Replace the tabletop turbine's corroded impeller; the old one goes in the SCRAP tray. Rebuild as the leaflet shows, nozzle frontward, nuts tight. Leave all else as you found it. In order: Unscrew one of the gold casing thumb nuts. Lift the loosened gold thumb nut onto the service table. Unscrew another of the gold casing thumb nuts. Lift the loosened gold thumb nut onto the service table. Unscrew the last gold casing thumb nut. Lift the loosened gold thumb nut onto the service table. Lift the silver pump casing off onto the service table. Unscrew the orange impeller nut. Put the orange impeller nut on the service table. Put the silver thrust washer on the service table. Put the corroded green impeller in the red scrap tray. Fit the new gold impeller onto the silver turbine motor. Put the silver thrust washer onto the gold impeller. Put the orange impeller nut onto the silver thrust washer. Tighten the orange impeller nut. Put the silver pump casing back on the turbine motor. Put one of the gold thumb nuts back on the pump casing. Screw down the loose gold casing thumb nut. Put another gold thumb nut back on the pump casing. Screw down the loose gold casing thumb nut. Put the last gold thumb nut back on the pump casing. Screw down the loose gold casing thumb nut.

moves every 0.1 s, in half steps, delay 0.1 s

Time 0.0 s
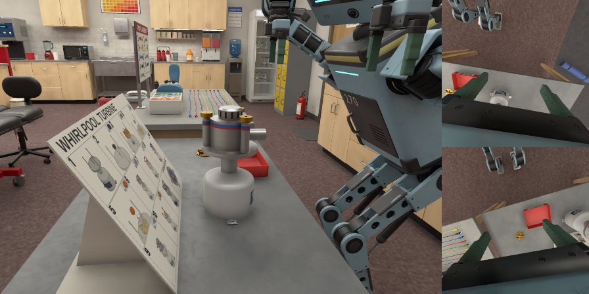C519 R550510500499600500504500400110e567471573 L589511398500600500504500400110e659474371

hold
B501501500
B503504499
B505508499
B507512498
B510516497
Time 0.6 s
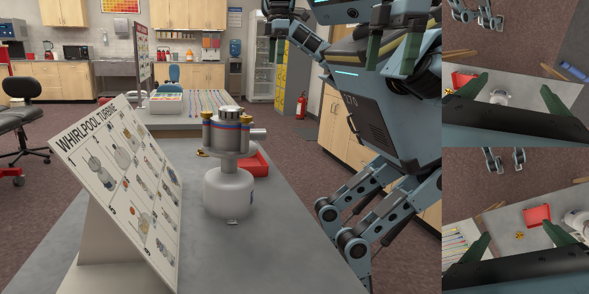C519 R549510499499600500504500400110e566471571 L588511397500600500504500400110e658474370

B513520497
B515523497
B517526496
B518529495
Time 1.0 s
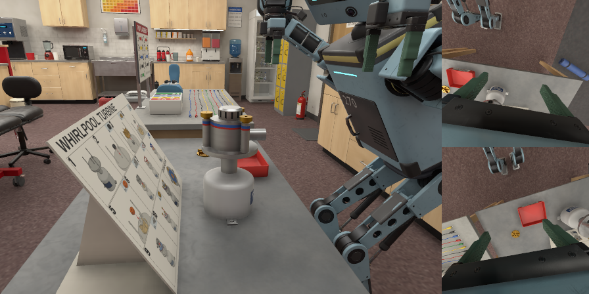C519 R544510491499600500503500400110e561471564 L582511389500600500503500400110e651474361

B520532495
B521534494
B522535494
B523536494
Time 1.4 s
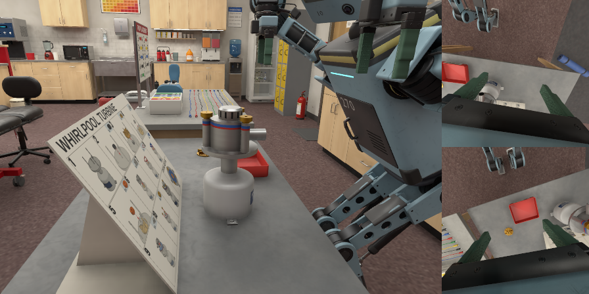C519 R536510478499600500501500400110e554471551 L572511376500600500502500400110e641474347

B524537494
B524537494
B524537494
B524537494
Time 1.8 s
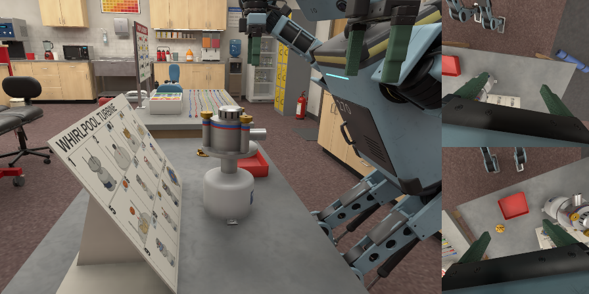C519 R525510464499600500499500400110e545471536 L559511361500600500500500400110e628474331

B523537494
B522535494
B521533495
B520531495
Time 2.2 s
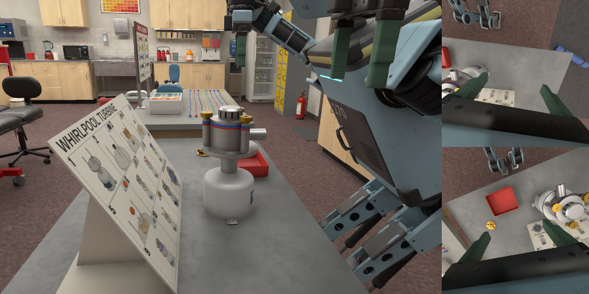C519 R515510450499600501497501400110e536471522 L547511346500600500498500400110e615474315

B518528495
B517526496
B515523497
B512519497
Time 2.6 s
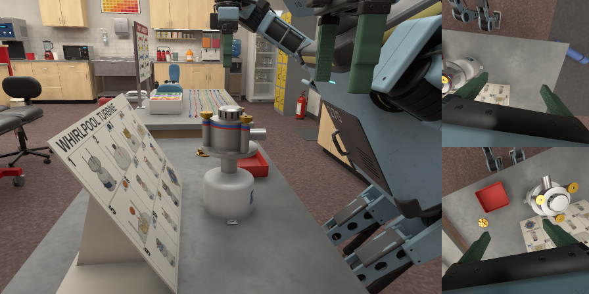C519 R507510439499600501496501400110e529471511 L537511335500600500497500400110e605474303

B509515497
B507511498
B505508499
hold
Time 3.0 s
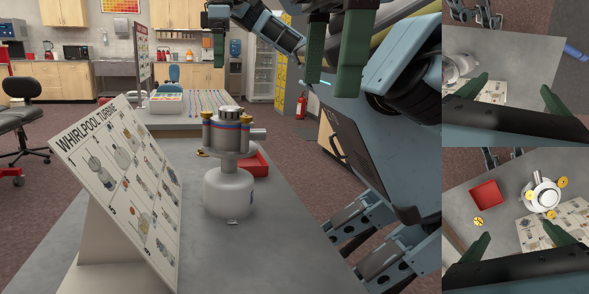C519 R502510433499600501495501400110e524471505 L531511329500600500496500400110e599474296

hold
hold
hold
hold
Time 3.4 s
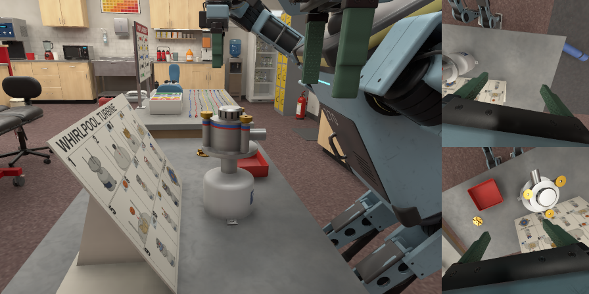C519 R501510432499600500495500400110e524471504 L531511328500600500496500400110e598474295

hold
hold
hold
R507506492500520500460
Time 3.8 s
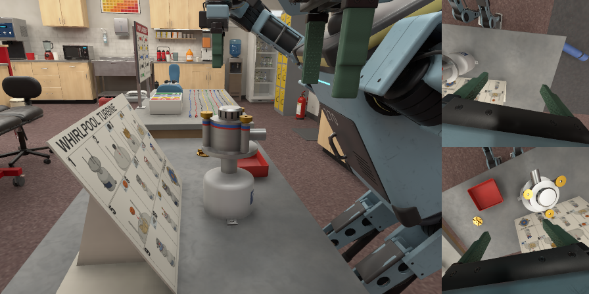C519 R501510432499600500495500400110e524471504 L531511328500600500496500400110e598474295

R515512485498542500460
R524520475498564500460
R528526470500582498460e513478481
R532528466500590498461e518470475
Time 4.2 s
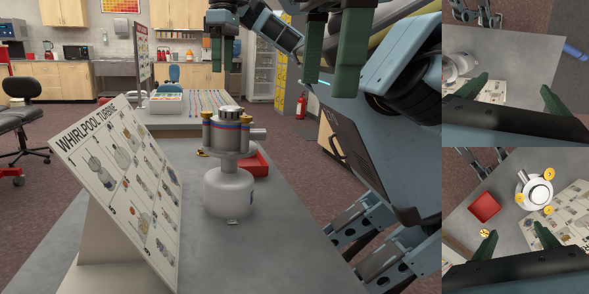C519 R505514428500600500459499409068e525469503 L531511328500600500496500400110e598474295

R534528466500594500500e514478475
R532528468500592500500e499498478
R528528472500582498500e487516479
R519528481500558500500e487518487
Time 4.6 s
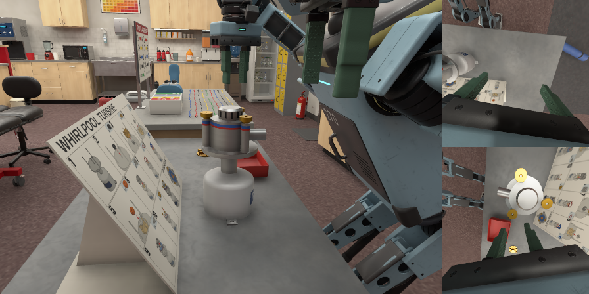C519 R512520421500600500410500456036e527465497 L531511328500600500496500400110e598474295

R511530489500532500500e492512493
R504518494
R502506500500504500500
hold
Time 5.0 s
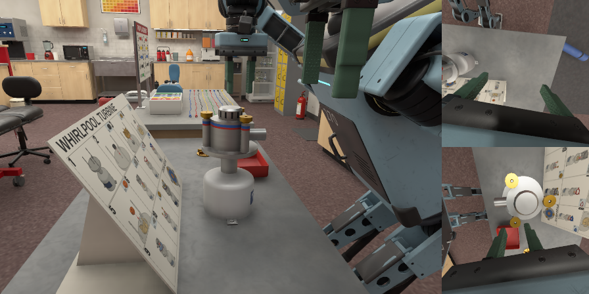C519 R514525419500600500403500476036e525468495 L531511328500600500496500400110e598474295

hold
hold
R498522500500504500500
R498544500500508500500
R500552500
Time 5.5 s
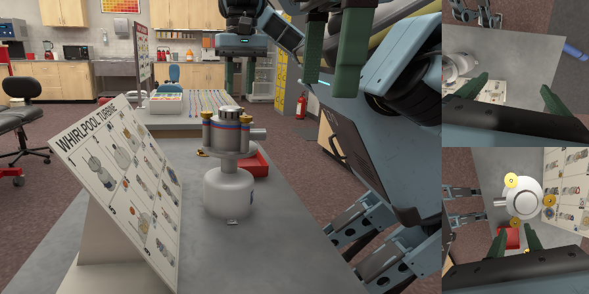C519 R514526419499600500403500478036e525469495 L531511328500600500496500400110e598474295

R500544500
R500524500
hold
hold
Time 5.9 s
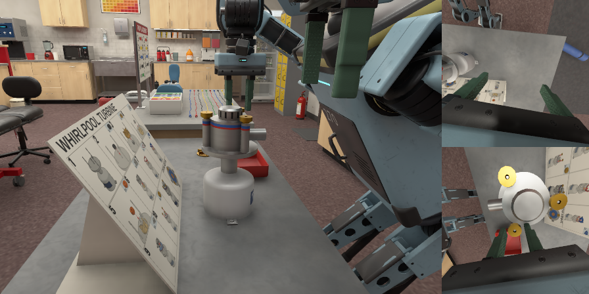C519 R514535419500600500402500480036e522472495 L531511328500600500496500400110e598474295

R500500500500498500480
R500500500500488500500
R500500500500452500500e492512503
R498500500498416500500
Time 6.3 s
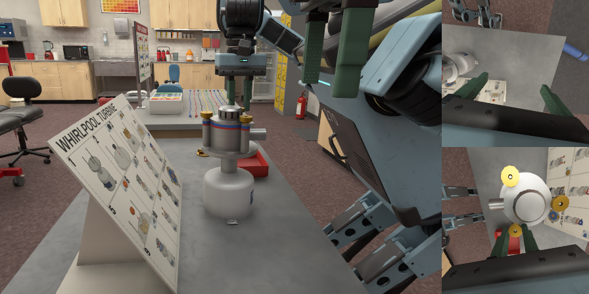C519 R514535419500600500404500472026e522472495 L531511328500600500496500400110e598474295

R498500500498400500500e486528505
R498500500500398500500
R500500500500396500500
R500500500500398500500e486530503
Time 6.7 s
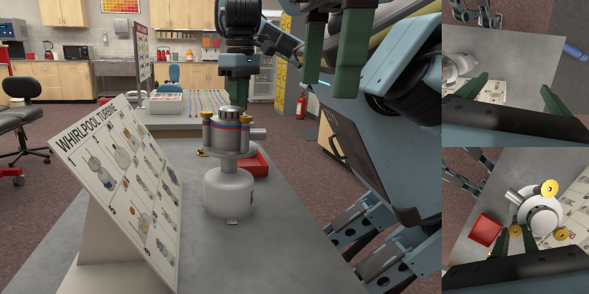C519 R514535419500600500449500414026e519478495 L531511328500600500496500400110e598474295

R500500500498398500500
R500500500498398500500e490524501
R500500500498398502500
R500500500498398502500
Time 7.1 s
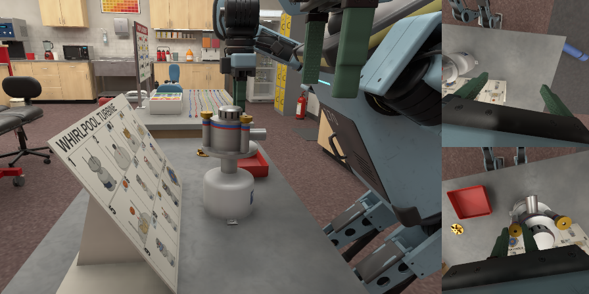C519 R514535419500600500524500403026e516484495 L531511328500600500496500400110e598474295

R500500502498398500500e492524499
R500500502498398500500
R500500502498398500500
R500500502500398500500e494518496
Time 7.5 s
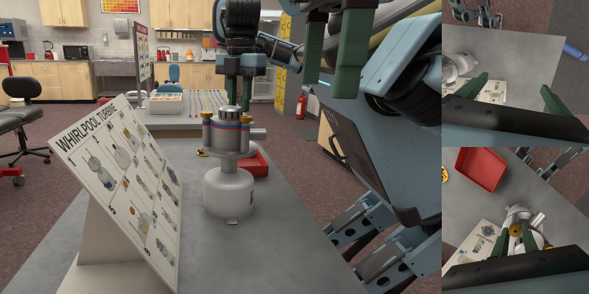C519 R514535419500600500585500448026e514490495 L531511328500600500496500400110e598474295

R500500502500398500500
R500500502500396500500
R498500502500398500500e496516498
R498500502500398500500e498508498
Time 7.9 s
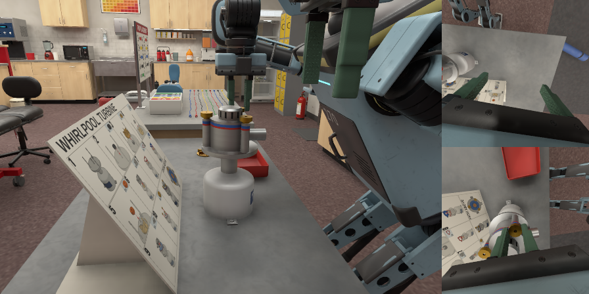C519 R514535419500600500597500523026e513495494 L531511328500600500496500400110e598474295

R498500502500396500500e502492502
R498500502500398500500
R498500502498398502500e498508500
R498500502498398502500e500500500
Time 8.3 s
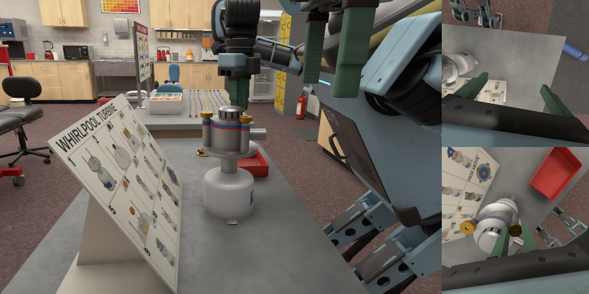C519 R514535419500600500553500585026e513495494 L531511328500600500496500400110e598474295

R498500502498398502500e504486504
R498500502500398502500
R498500502500398502500
R498500500498396500500e502492502
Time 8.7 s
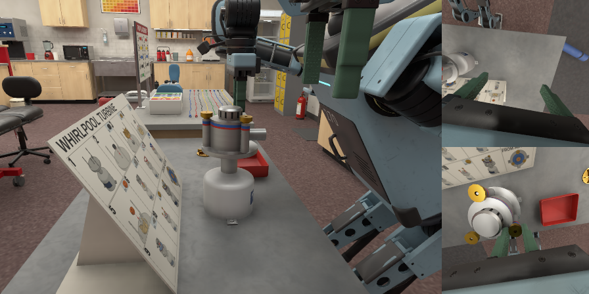C519 R514535419500600500479500598026e513495494 L531511328500600500496500400110e598474295

R498500500498396500500
R498500502498398502500e500502504
R498500502498398502500
R498500502500404500500
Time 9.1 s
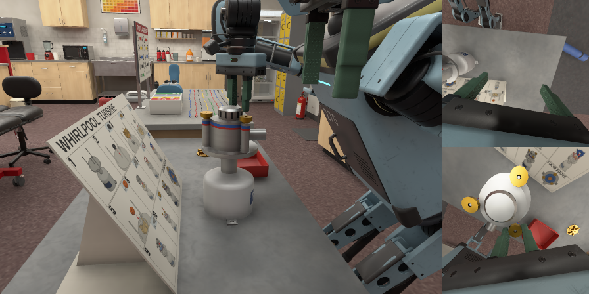C519 R514535419500600500416500554026e513496494 L531511328500600500496500400110e598474295

R498500500500440500500
hold
R498500500500498500500
hold
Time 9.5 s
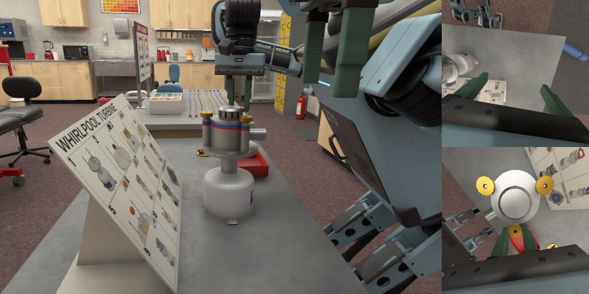C519 R514535419500600500402500521026e512499493 L531511328500600500496500400110e598474295

R498498502500508500510
R498490502500548500508e504482504
R500482500500590500500e508466507
R502476500500608500500e510462505
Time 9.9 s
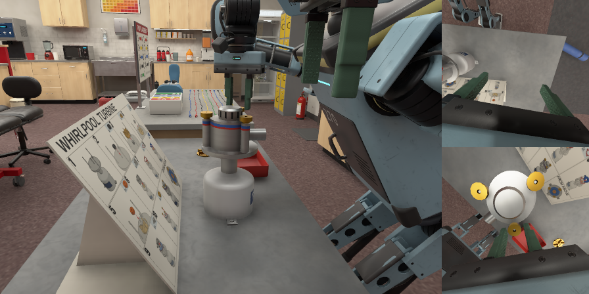C519 R514534419500600500410500544034e512497494 L531511328500600500496500400110e598474295

R502476498500610498500e510464501
R500484500500610498500
R500494500502610500500
R500500500502610500500e508476501
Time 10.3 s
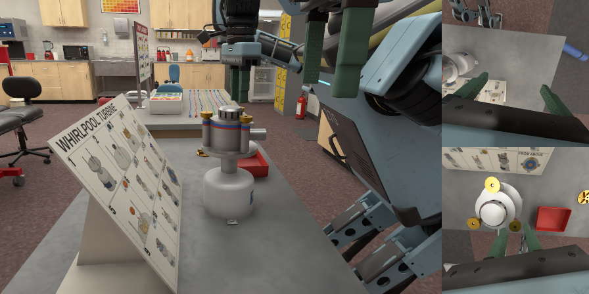C519 R514530419500600500472500596034e514490495 L531511328500600500496500400110e598474295

R500500498500610500500
R500500500500610498500e512470505
R500500500500612498500
R500498500500612500500
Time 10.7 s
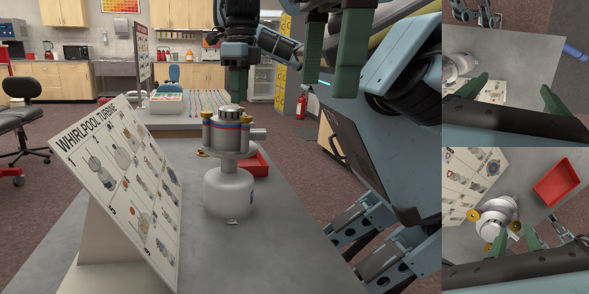C519 R514530419500600500553500585034e516484495 L531511328500600500496500400110e598474295

R500500500502610500500e514468501
R500502500502610500500
R500500500500610500500e516468501
R500500500500610498500
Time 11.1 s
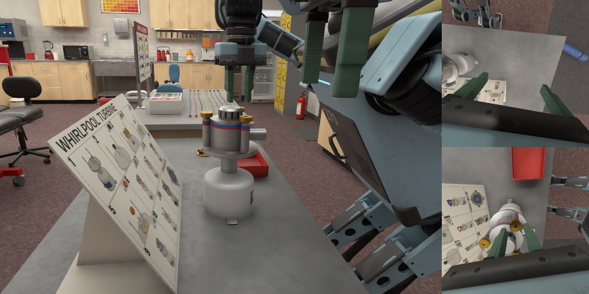C519 R514530419500600500598500517034e519477495 L531511328500600500496500400110e598474295

R500498500500610498500e520466499
R500500500500612500500
R500500500500612500500e522464493
R500500500500610500500
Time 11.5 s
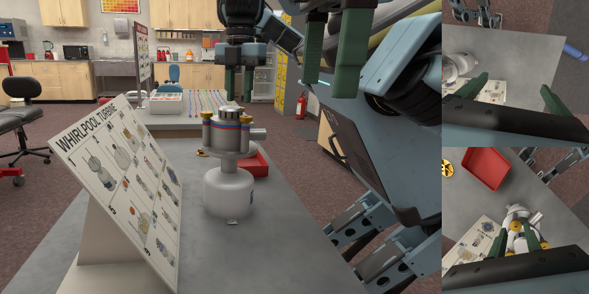C519 R514530419500600500579500438034e524470495 L531511328500600500496500400110e598474295

R500500500500610500500e527464492
R500500500500606498500
R500498500500602498500e514480495
R500500500500600500500
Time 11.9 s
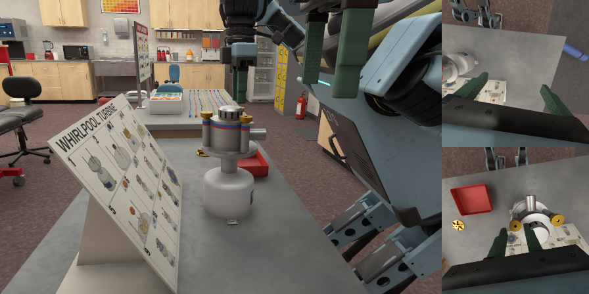C519 R514530419500600500509500400034e529463493 L531511328500600500496500400110e598474295

R500500500500600500500e504494498
R500500500500600500500e498504502
R498500502500602500500e500502500
R500500500500600500500e498502500
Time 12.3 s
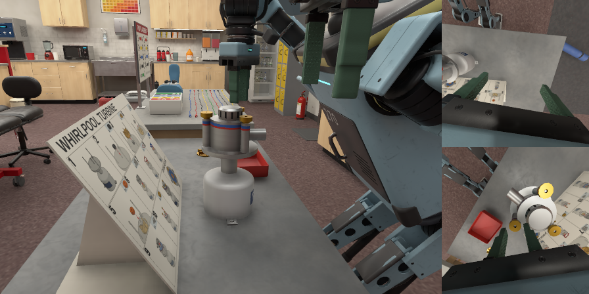C519 R514530419500600500438500422034e530461493 L531511328500600500496500400110e598474295

R500500500500600498500e496504500
R500506500500588498500e496504500
R500526500500550500500
R500536500
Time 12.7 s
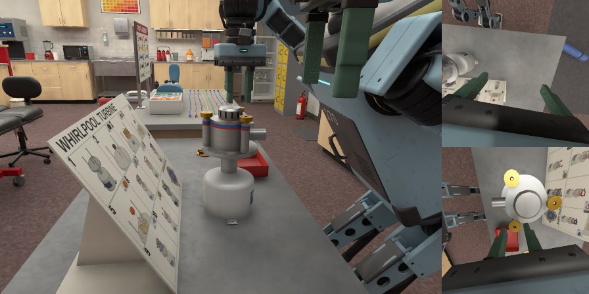C519 R514531419500600500402500478034e530462493 L531511328500600500496500400110e598474295

R500524500
R500508500500500500500
hold
hold
R500498500500496500482
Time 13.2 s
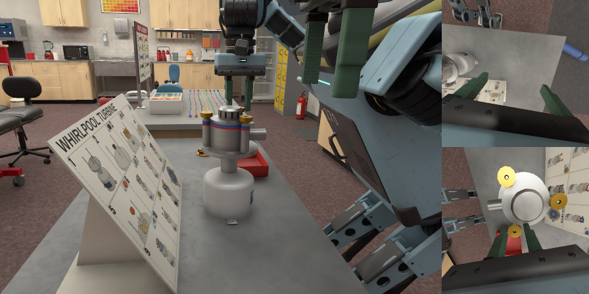C519 R514535419500600500402500481034e528463492 L531511328500600500496500400110e598474295

R500498500500486500500
R500500500500452500500
R498500500500416500500e465550514
R498500500498400500500
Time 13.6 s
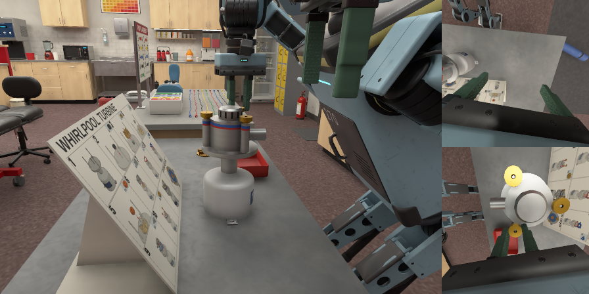C519 R514535419500600500407500464026e527465493 L531511328500600500496500400110e598474295

R498500500498396500500
R500500500500396502500
R500500500498398502500e486526501
R500500500498396500500
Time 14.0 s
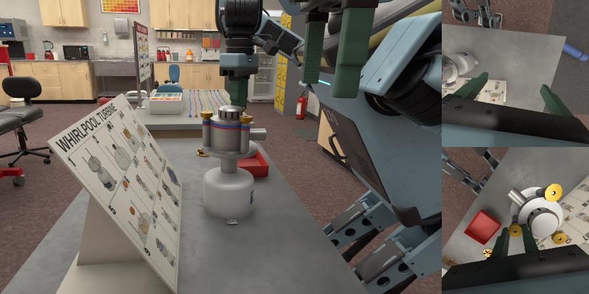C519 R514535419500600500458500409026e520476495 L531511328500600500496500400110e598474295

R500500500498396500500
R500500500498396500500e488526499
R500500500498396500500
R500500500498396500500e490524501
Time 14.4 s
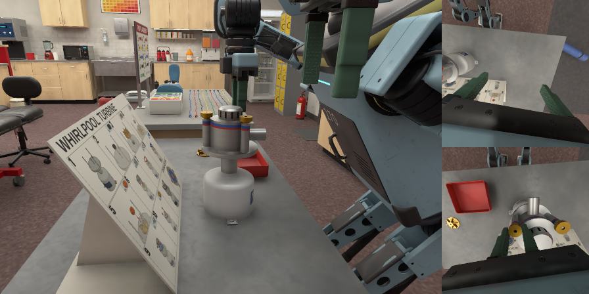C519 R514535419500600500535500406026e518481495 L531511328500600500496500400110e598474295

R500500502498398500500e494516504
R500500502500396500500
R500500502500396500500e492522499
R500500502500396500500
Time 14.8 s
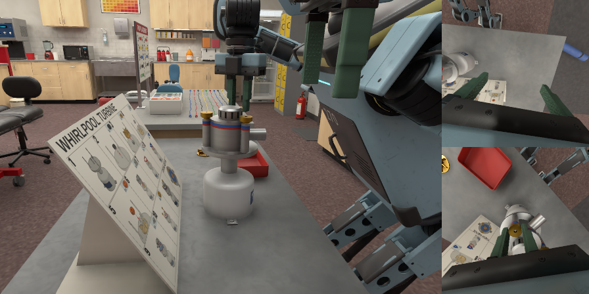C519 R514535419500600500591500458026e516486495 L531511328500600500496500400110e598474295

R500500502500396500500
R500500502500398500500e494518498
R500500502500396500500
R500500502500396502500
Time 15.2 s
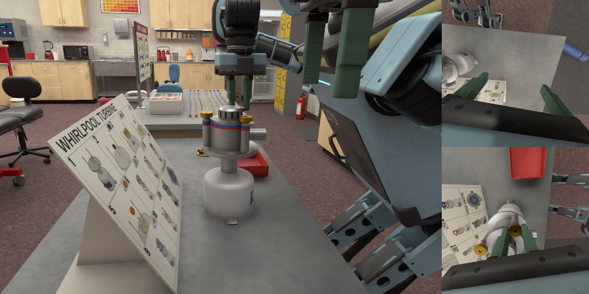C519 R514535419500600500594500535026e514491495 L531511328500600500496500400110e598474295

R500500502498396502500e496516498
R500500502498396500500
R500500500498396500500e496516500
R500500500498396502500e498506498
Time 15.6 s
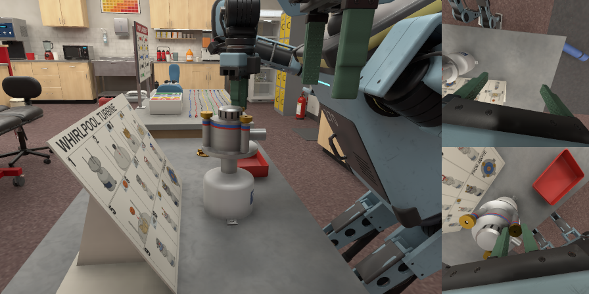C519 R514535419500600500541500591026e513495494 L531511328500600500496500400110e598474295

R500500500498396502500e502492504
R500498500500396500500e504486506
R500496500500396500500
R500496500498398500500e498510500
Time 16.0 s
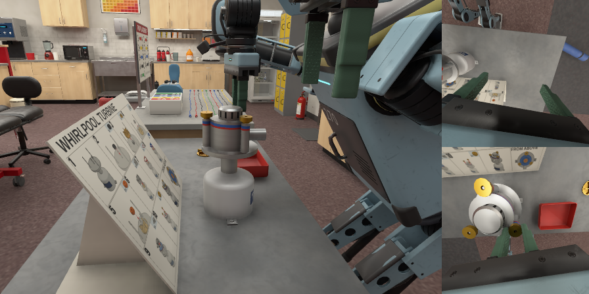C519 R514535419500600500465500594026e513495494 L531511328500600500496500400110e598474295

R500494500498398500500
R500492500498396502500
R500490500498402500500e496514494
R500492500498440500500e500500500
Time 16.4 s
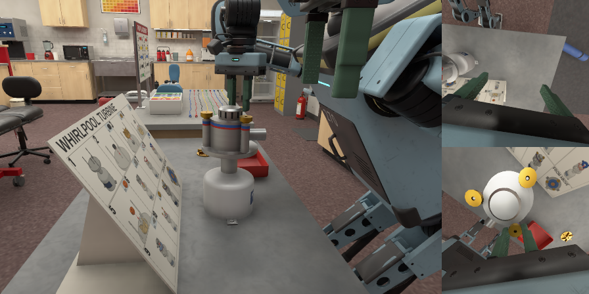C519 R514535419500600500409500541026e512498493 L531511328500600500496500400110e598474295

R500492500498480500500e500498498
Re500500498
R500492500500500500500
hold
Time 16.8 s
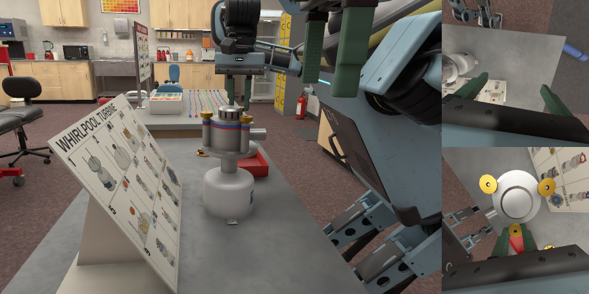C519 R514535419500600500401500515025e512499493 L531511328500600500496500400110e598474295

R500492500500508500510
R500488500500544500500e508466507
R500480500500584500500e513442509
R500480500502602498500e514450507
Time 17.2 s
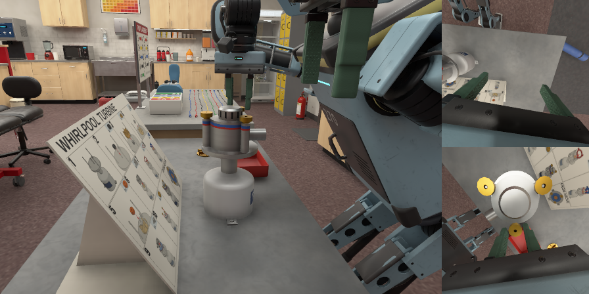C519 R514534419500600499404500529035e513496494 L531511328500600500496500400110e598474295

R500480500502604498500e512462505
R500488500502604498500e510470501
R500494500500604500500e510472505
R500500500500606500500
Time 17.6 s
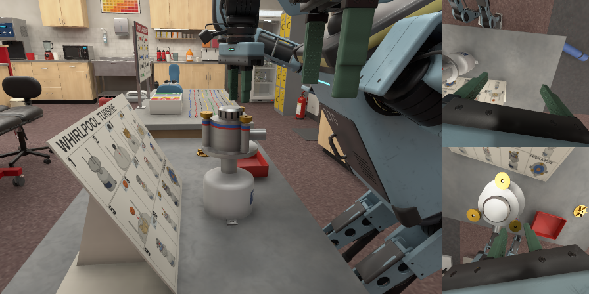C519 R514530419500600500453500588035e515487494 L531511328500600500496500400110e598474295

R500502500502604500500
R500500500502604500500
R500500500500606500500
R500500500500604500500
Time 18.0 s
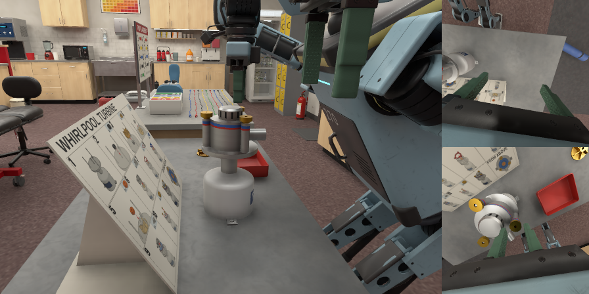C519 R514530419500600500530500595035e517482495 L531511328500600500496500400110e598474295

R500500502500604498500e512474501
R500500500500604498500
R500500500500604500500e516468501
R500500500500604500500
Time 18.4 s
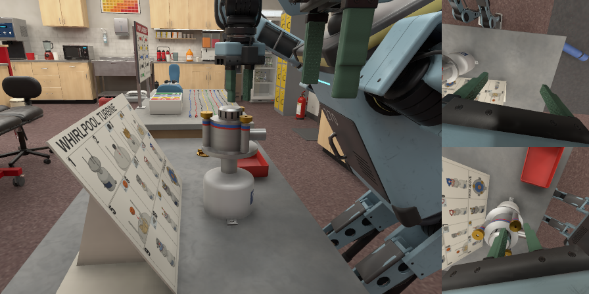C519 R514530419500600500589500546035e519477495 L531511328500600500496500400110e598474295

R500498500500604500500e518468497
R500500500500604498500
R500500500500606498500e522466493
R498500500502606498500
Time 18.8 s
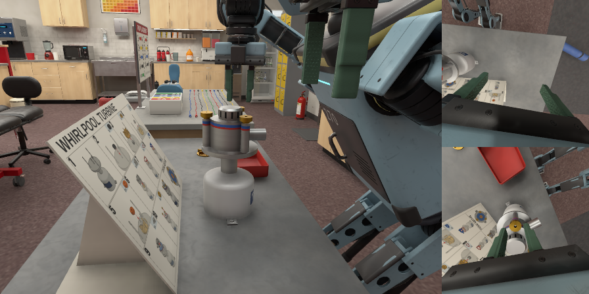C519 R514530419500600500595500469035e523471495 L531511328500600500496500400110e598474295

R500498500502602500500
R500500500500602500500e508488501
R500500500500600500500e504494502
R500500500500600500500e498502502
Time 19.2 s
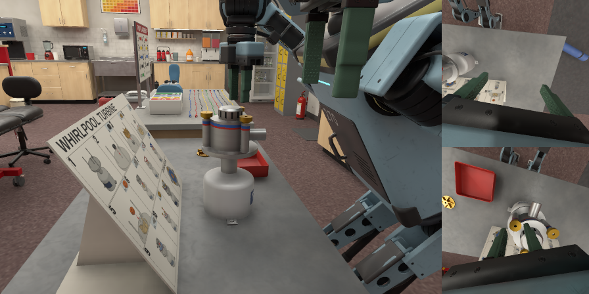C519 R514529419500600500545500411035e527465494 L531511328500600500496500400110e598474295

R500500500500600500500
R500500500500600500500e500500502
R500500500500600498500
R500500500500598498500e500500500
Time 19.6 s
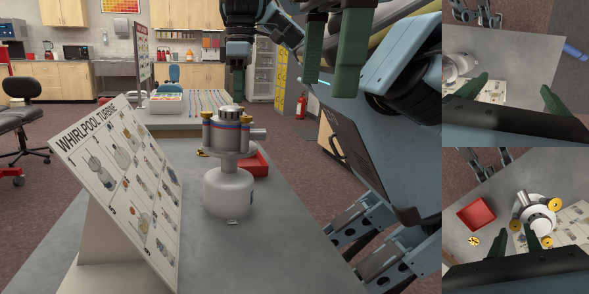C519 R514529419500600500471500404035e527464494 L531511328500600500496500400110e598474295

R500500500500598500500
R500500500500600500500
R500500500502600500500e510488495
R500512500500576500500
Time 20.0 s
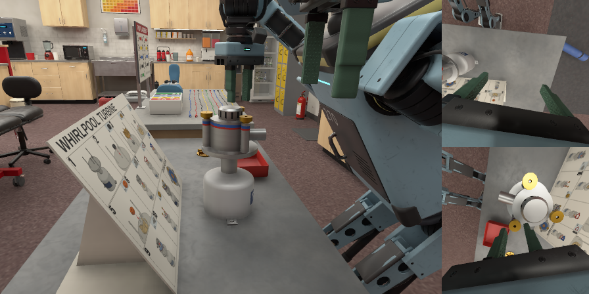C519 R514530419500600500413500450035e529462493 L531511328500600500496500400110e598474295

R500532500500536500500
R500534502500510500500
hold
R500504500
